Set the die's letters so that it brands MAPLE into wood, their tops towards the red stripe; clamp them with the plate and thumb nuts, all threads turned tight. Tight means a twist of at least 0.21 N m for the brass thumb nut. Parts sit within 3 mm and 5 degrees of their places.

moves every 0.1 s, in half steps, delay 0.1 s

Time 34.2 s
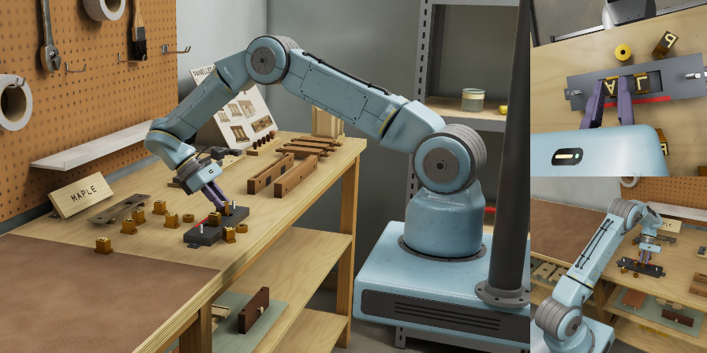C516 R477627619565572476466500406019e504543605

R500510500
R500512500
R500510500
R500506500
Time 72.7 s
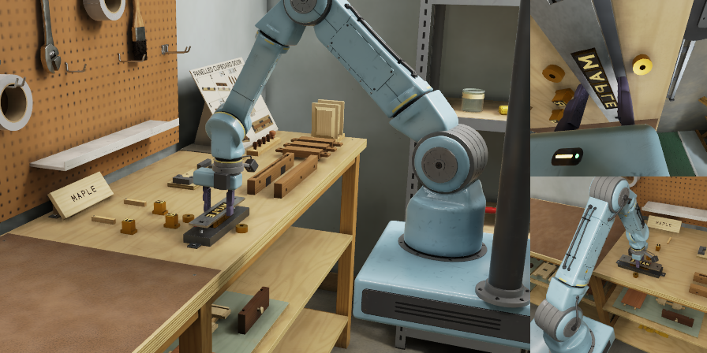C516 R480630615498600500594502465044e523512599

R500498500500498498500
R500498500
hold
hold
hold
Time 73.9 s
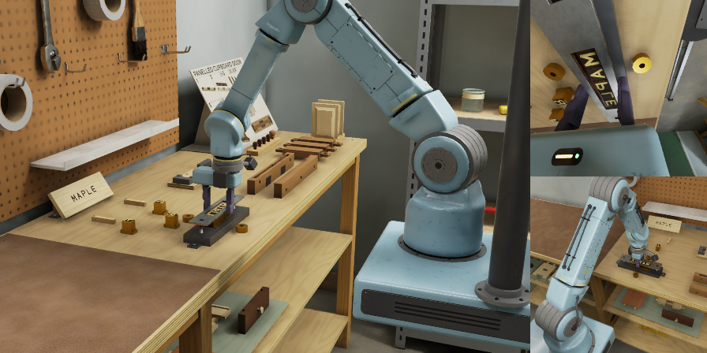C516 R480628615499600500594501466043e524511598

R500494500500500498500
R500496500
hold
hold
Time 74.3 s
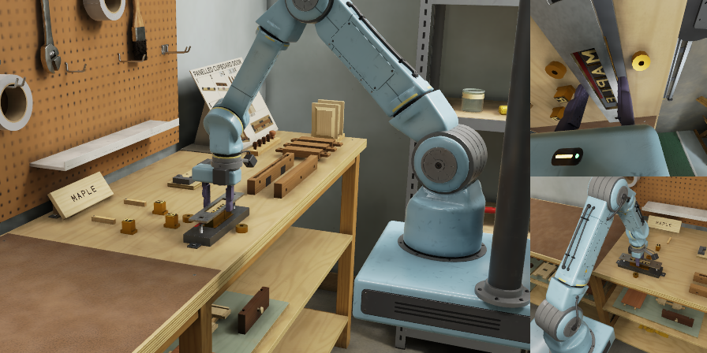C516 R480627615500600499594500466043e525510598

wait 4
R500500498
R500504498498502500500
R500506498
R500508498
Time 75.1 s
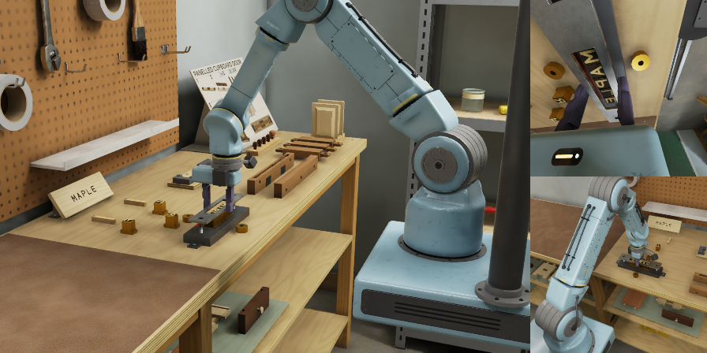C516 R480628615500600499594499465043e524511598

R500508498
R500508500
R500508500
R500508500
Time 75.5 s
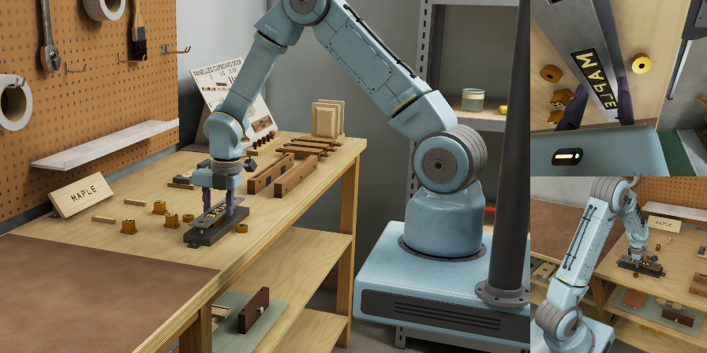C516 R480630614500600499594499465043e523512599

R500510500
R500510500
R500508500
R500506500
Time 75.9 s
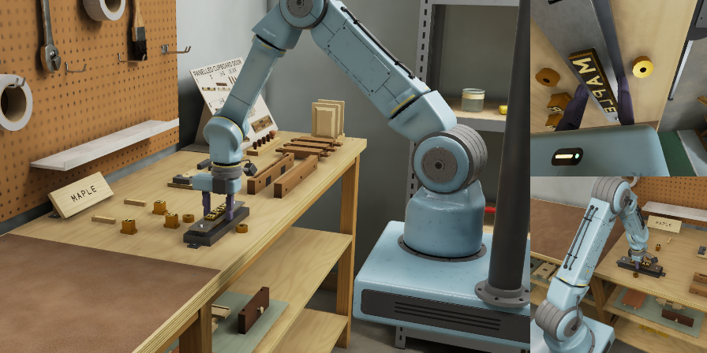C516 R480632614500600499594499465043e522514599

R500504500
hold
hold
R500500500500500500510
R500500500500500500507
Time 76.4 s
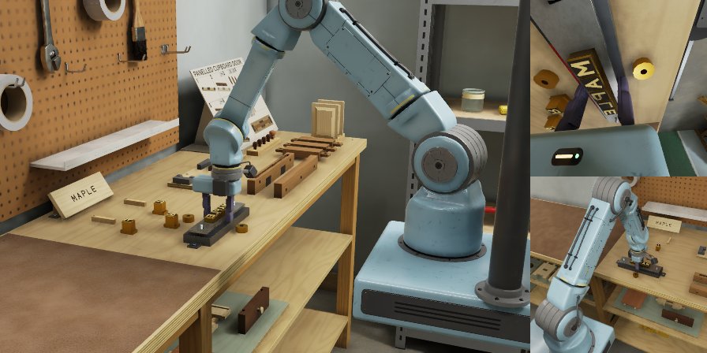C516 R480633614500600499594499465043e521514599

hold
hold
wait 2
R502492500
R502482500
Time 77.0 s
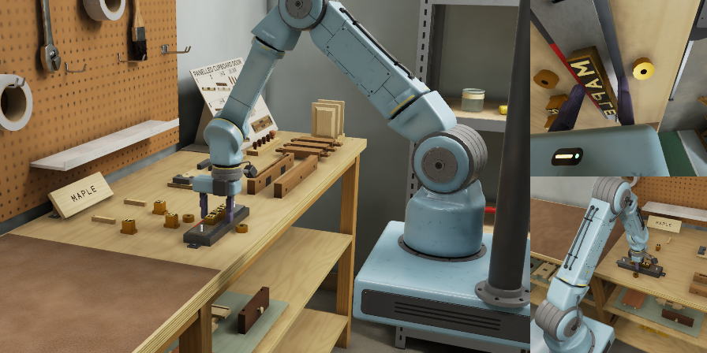C516 R480633614500600499594499465051e522514599

R498464502500496500500
R487452509500486500484
R464460526500464500500
R444478541500444500500
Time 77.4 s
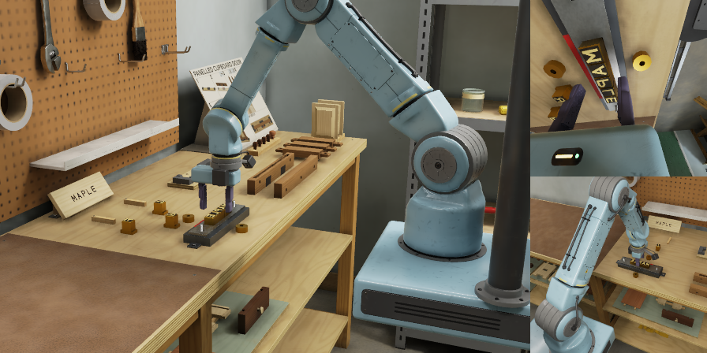C516 R478624616500600499596500473051e525511600

R433494548500434500500
R433500548500434502500
R448506537500450502500
R465514524500466502500
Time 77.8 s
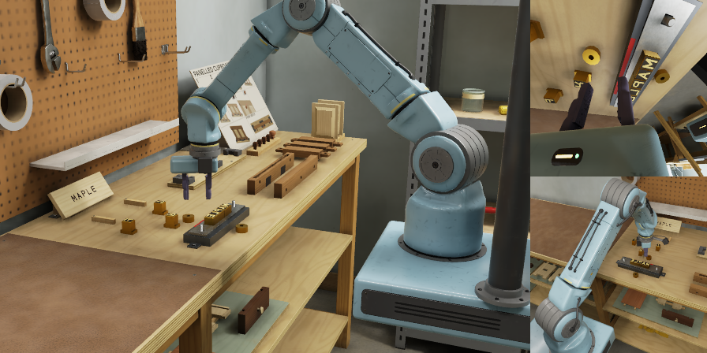C516 R464623626500600499598500520035e522520609

R481518513502480502500
R494520506
R498514502
R498508500500500500500
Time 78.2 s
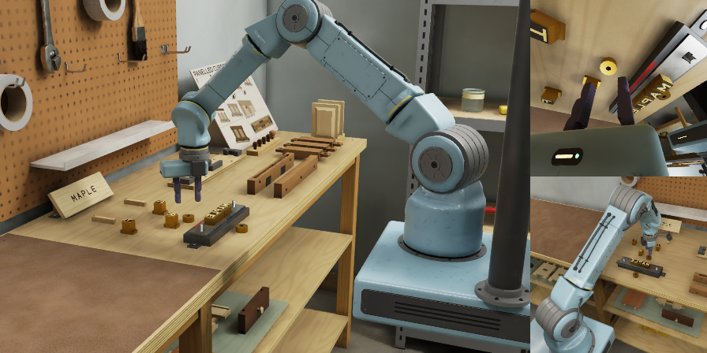C516 R461627628500600500595500532035e520524611

hold
hold
hold
R500502500
R500506502
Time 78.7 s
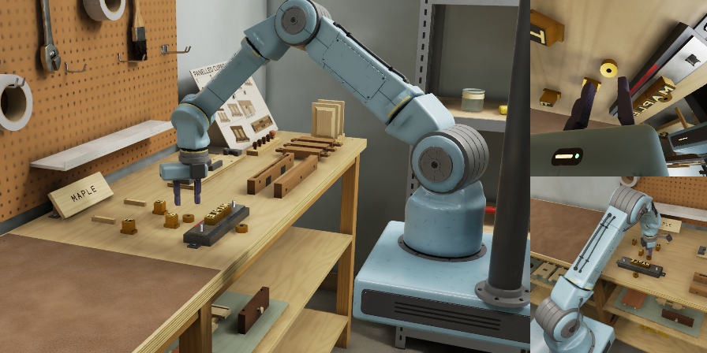C516 R460627629500600500595500532035e520524611

R500514502
R500522500
R500528500
R500528500
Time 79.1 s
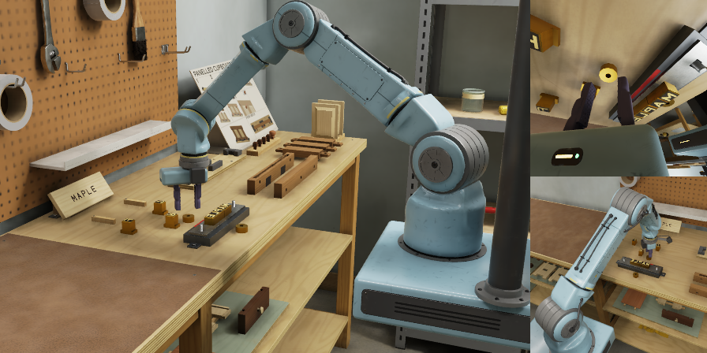C516 R460632629500600500595500532035e518527612

R500528500
R500526498
R498518500
R498510500500500500480
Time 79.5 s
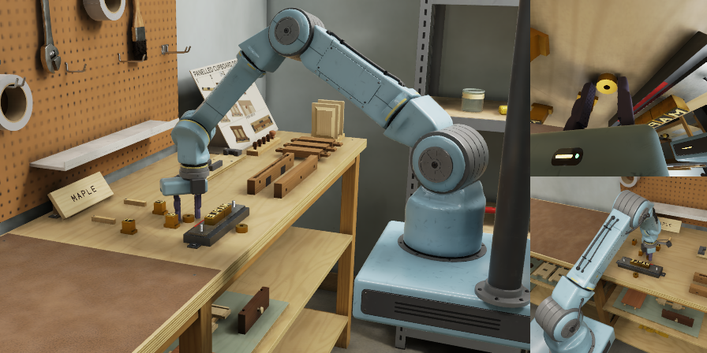C516 R460637629500600500595500532035e516530612

R498504498
R498502498
hold
hold
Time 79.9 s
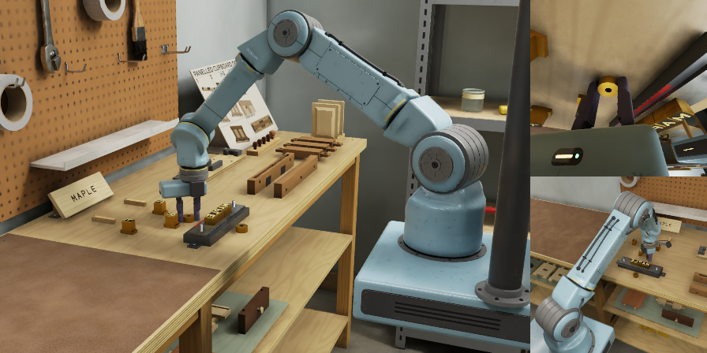C516 R460638629500600500595500532026e516531612

hold
R498492500
R500478500
R504456502500496500500
R512438507500490500500
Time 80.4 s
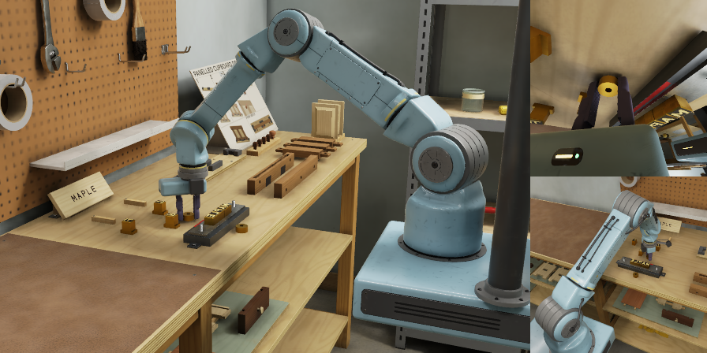C516 R460635629500600500595500532026e518528612

R537440518500468500500
R564456532500446500500e559454521
R578476538498434500500
R578492536498430500500
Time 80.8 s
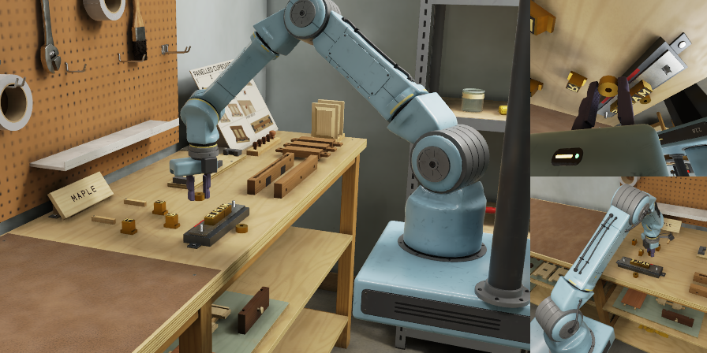C516 R470623633500600500581500559026e530518616

R566500532500440500500e562492546
R549498523500456500500e558500545
R529500514500472500500e542506536
R514502507500486500500e523508523
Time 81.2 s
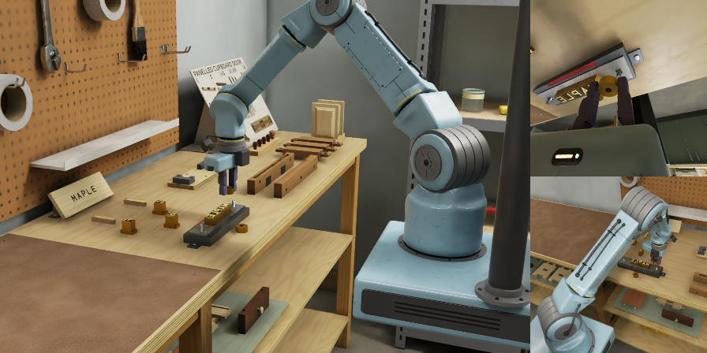C516 R483623639500600500551500586026e542518625

R504508502e509510517
R502512500e503512514
R500510500e503512512
R500506500e503508510
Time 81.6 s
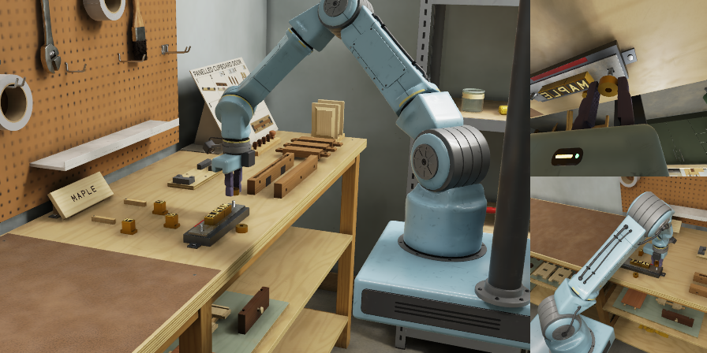C516 R484625640500600500548500588026e543520628

R500504500
hold
hold
R500500500
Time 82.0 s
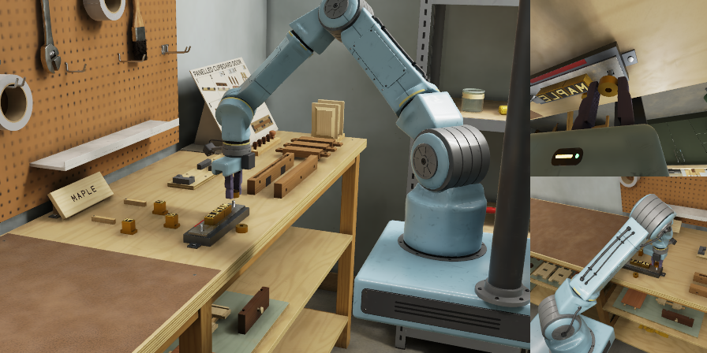C516 R484626640500600500548500588026e543521629

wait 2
R500502500
hold
R500504500
R500508500
R502512500500500498500
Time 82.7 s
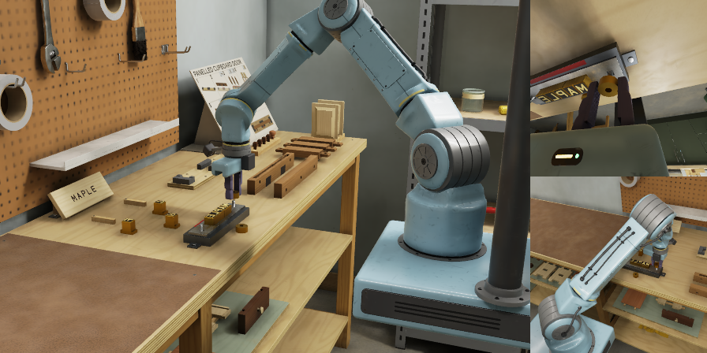C516 R484627640500600500548500588026e543521629

R502512500
R500510500
R500510500
R500512500
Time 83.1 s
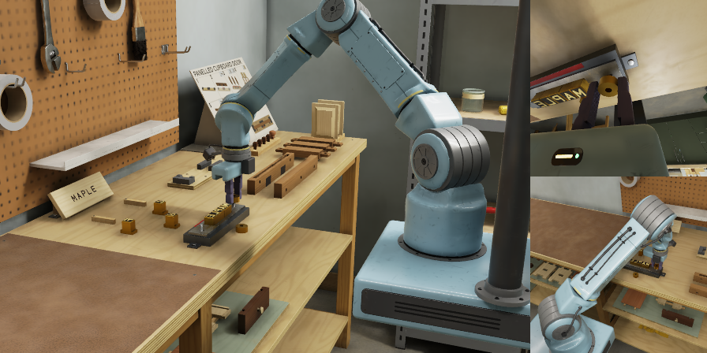C516 R484629640501600500548499588026e542523630

R500510500
R500506500
hold
hold
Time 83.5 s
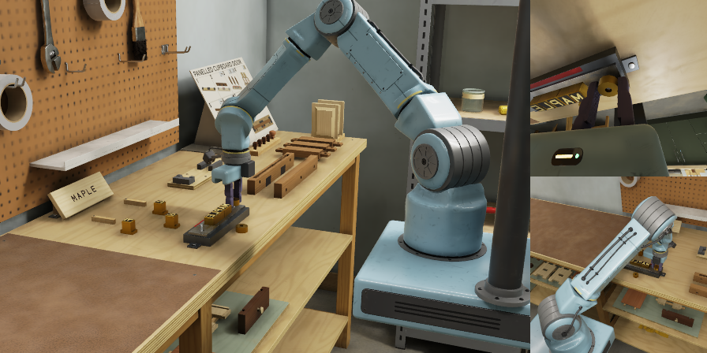C516 R484631640501600500548499588026e541523630

R502504498500522500500
R504504496500548500500
R506504494500574500500
R506504492498594498500
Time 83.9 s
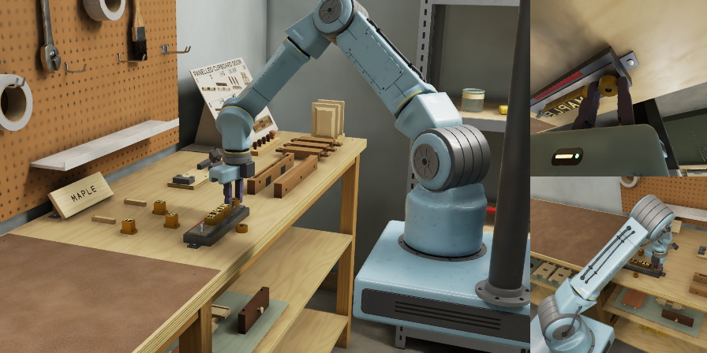C516 R485631639501600500574500567026e540522628

R505504490498604498500
R503504488500610498500
R501504488500614498500
R499504488500616498500
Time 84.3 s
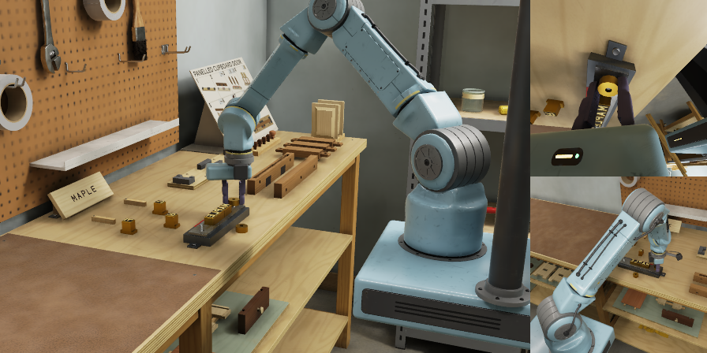C516 R486631637500600498600500494026e536518622

R495504488500618498500
R493504490500618496500
R490504491500616496500
R490504495500616496500
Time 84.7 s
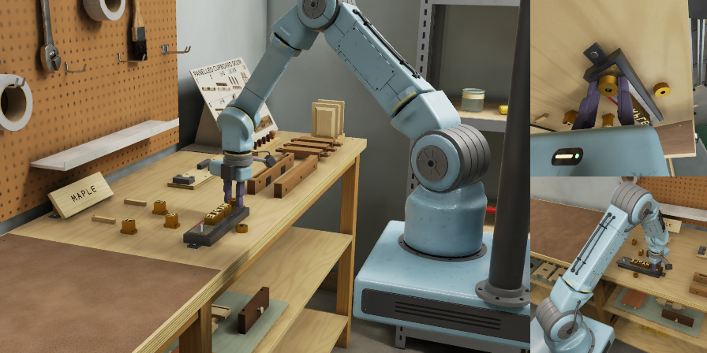C516 R485631634499600499559500419026e530516613

R488504497500616498500
R488504499500618498500
R488504503498616498500
R490504507498616498500
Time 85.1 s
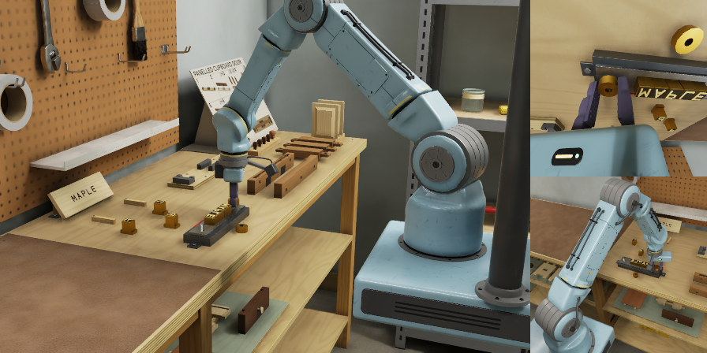C516 R482631634498600499477499403026e523516604

R489504509500618498500
R491504512500618498500
R495504514500618498500
R497504516500616498500
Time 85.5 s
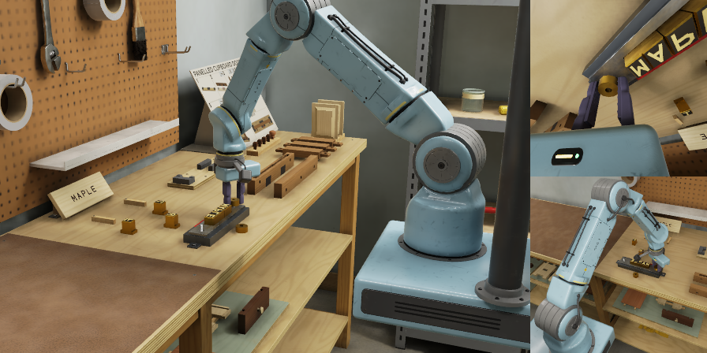C516 R480631635499600500410499456026e516518596

R501504516500618498500
R503504516500614498500
R507504516500616498500
R509504515500618498500
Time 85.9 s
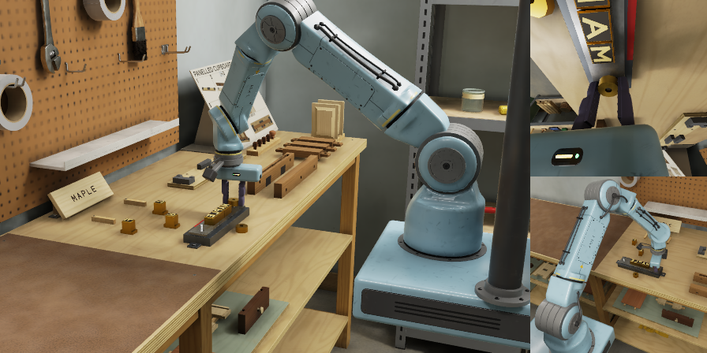C516 R479631638499600500408499540026e509522588

R513504513500618498500
R513504511500616498500
R516504509500614498500
R518504505500618496500
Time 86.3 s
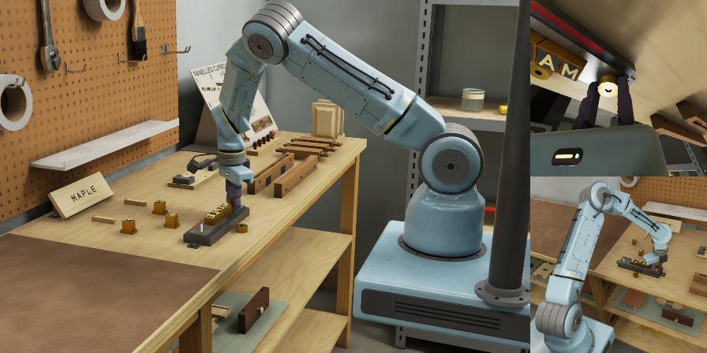C516 R481631640500600500472500596026e503528581

R518504503502618496500e466544456
R516504501502614498500e468544458
R514504499502608498500
R512504497502594498500
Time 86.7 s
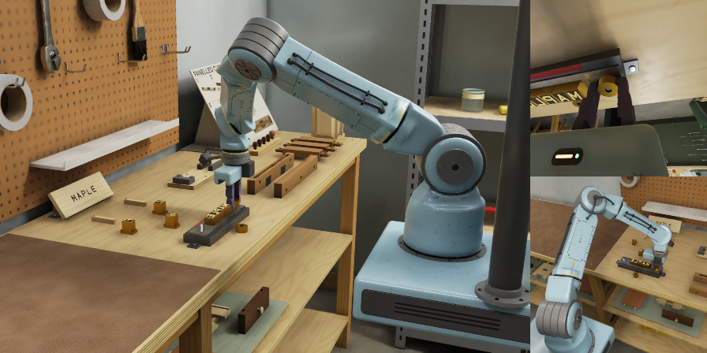C516 R484631640500600499553500585026e497536573

R510504497502572498500
R506502498500550498500
R506502500500534498500
R504502502502520498500
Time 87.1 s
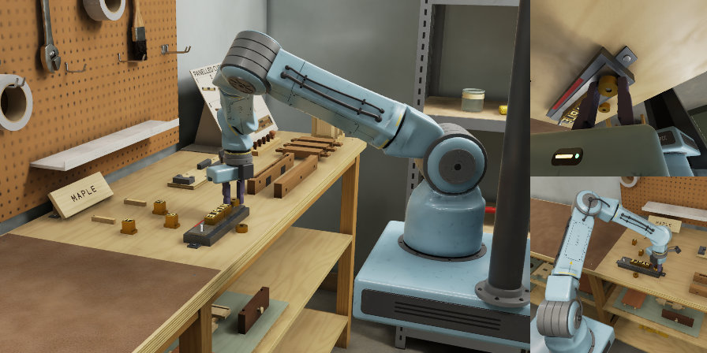C516 R485631639500600499583501556026e494540569

R504502502502510498500
hold
hold
R500500500500500500500
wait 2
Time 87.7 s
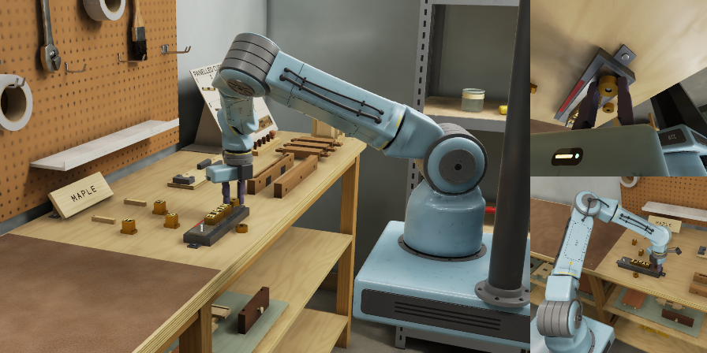C516 R485631638500600499585501553026e494540568

hold
R502500502500500500510
R504502502500500498509
R504502502500502498500
R502502502
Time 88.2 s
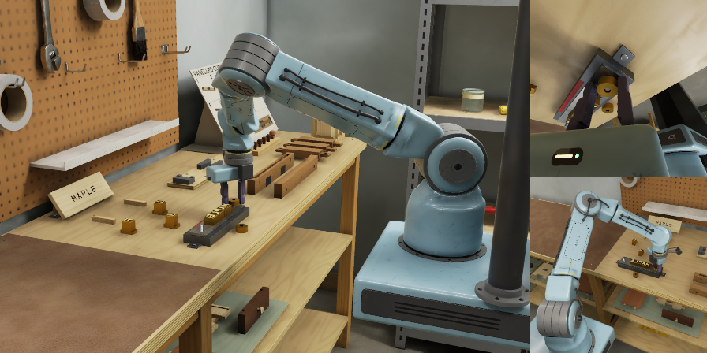C516 R486631639501600499585500553035e494541569

R500502502502494500500
R500500504500474500500
R498500506500450500500
R495500510500422500500
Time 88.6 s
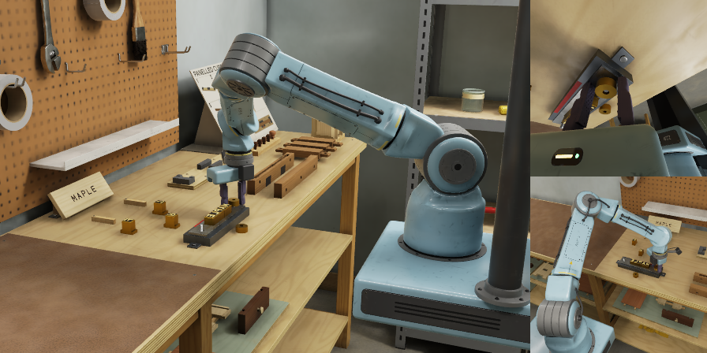C516 R486631640501600499577500564035e495539571

R490500507498402500500
R486500507498392502500
R484500505500388502500
R482498499500386500500
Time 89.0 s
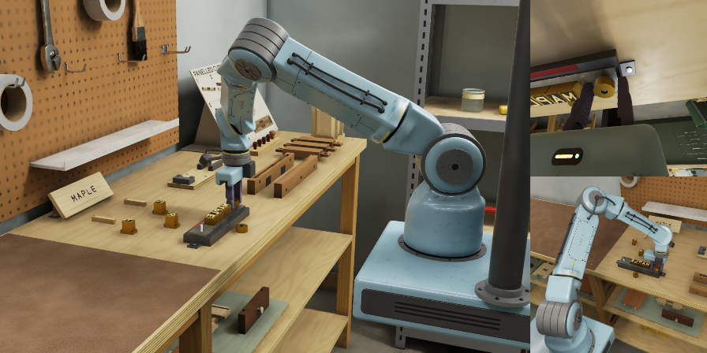C516 R483631641501600500514500599035e500532578

R482498495500386500500
R484500493498384500500
R488500491498384500500
R489500487500386502500
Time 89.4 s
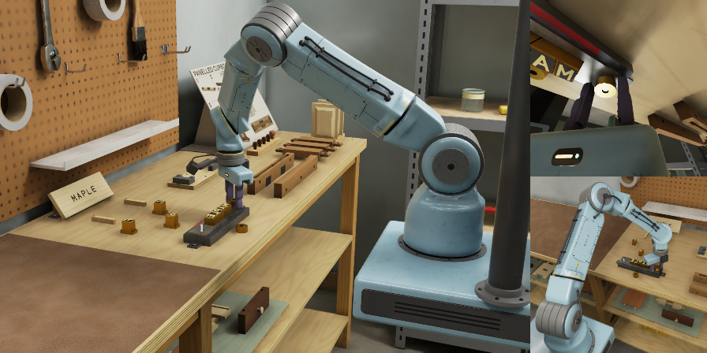C516 R480631640500600501432500574035e506525586

R493500484500386502500
R497500484500388500500
R499500484500388500500
R503500484498384500500
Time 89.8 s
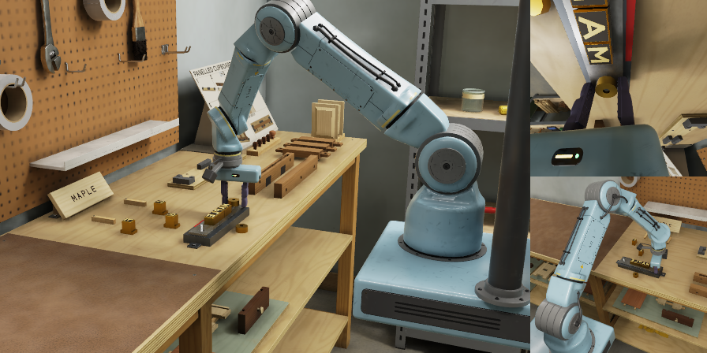C516 R479631637499600501400499496035e513520593

R507498484498386500500
R509500486500388500500
R511500489500386502500
R514500493500386502500
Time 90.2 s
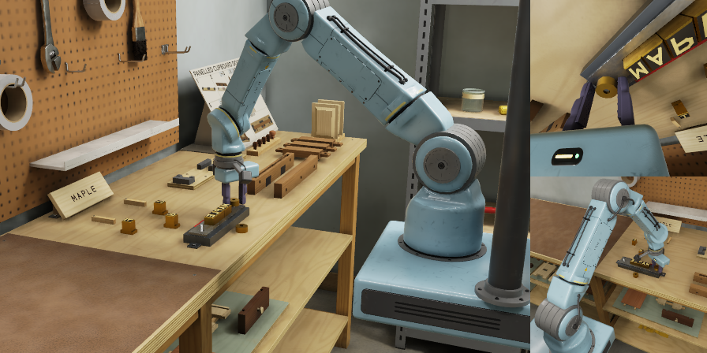C516 R480631634499600500439499421035e520517601

R516500495500386500500
R516498497500386500500
R516498501498388502500
R516500507498386502500
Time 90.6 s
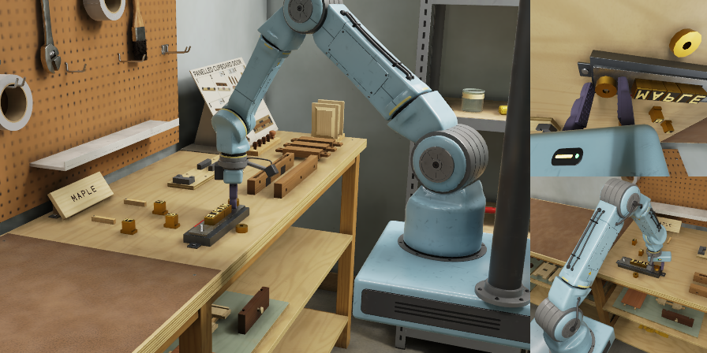C516 R483631633499600499522499402035e527516610

R514502509500388502500
R511500511500388502500
R509498515500386502500
R505500516500384500500e524512535
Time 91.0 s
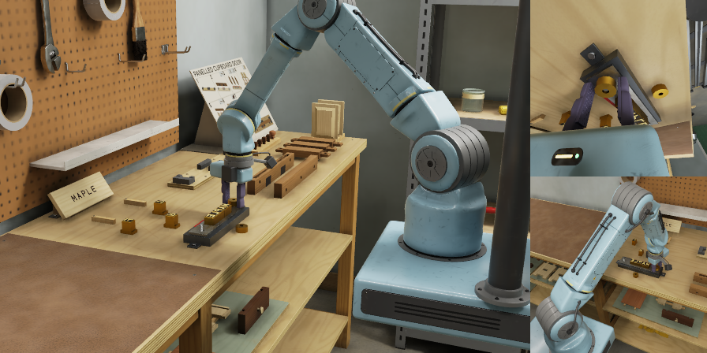C516 R486631635500600498589499454035e535517619

R501502516500386500500e522514533
R499500516500390502500e524516535
R497500516500394502500
R493500512500402502500
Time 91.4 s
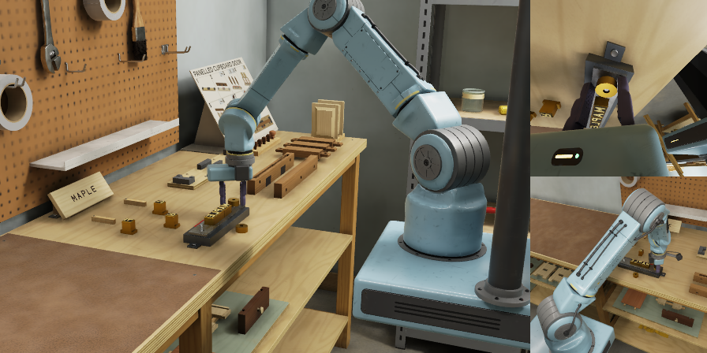C516 R487631639501600499593500536035e539521626

R491500510500412500500
R494500508500434500500
R496500504500458500500
R496500502500472500500
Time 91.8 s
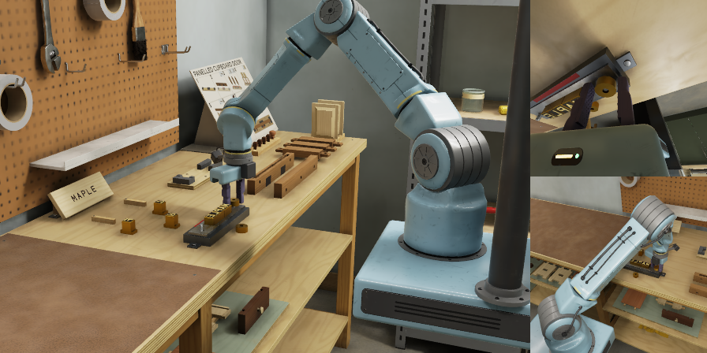C516 R485631641501600500557499582035e542523630

R498502502500484500500
R498502502498492500500
R500500500
hold
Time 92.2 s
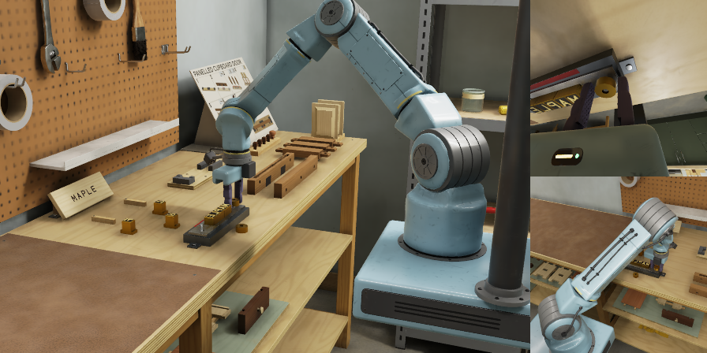C516 R485631641501600499548500588035e542524631

hold
R498500496502500500479
R498500494500504500500
R500500494500522500500
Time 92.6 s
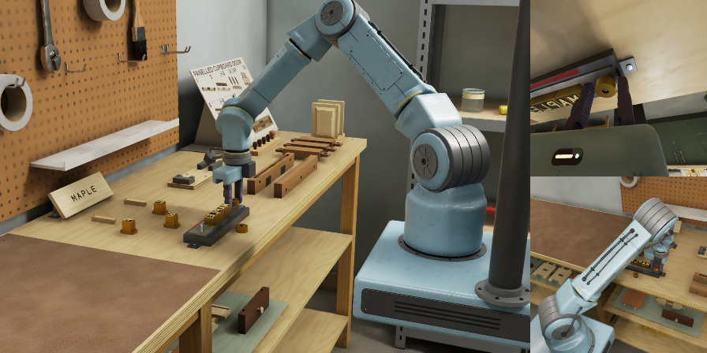C516 R484631640501600500548499588032e542524631

R502500496500546500500
R504500494500572500500
R504500492500594498500
R505500490500604498500
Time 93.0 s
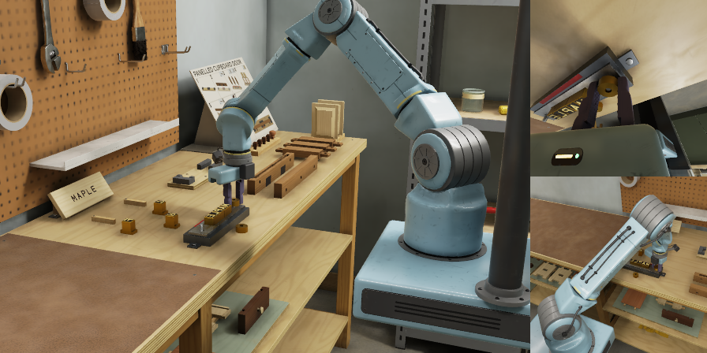C516 R485631639501600499574500567026e540522628

R503500488500608498500
R501500488500612498500
R497500488500612498500
R495500490500614498500
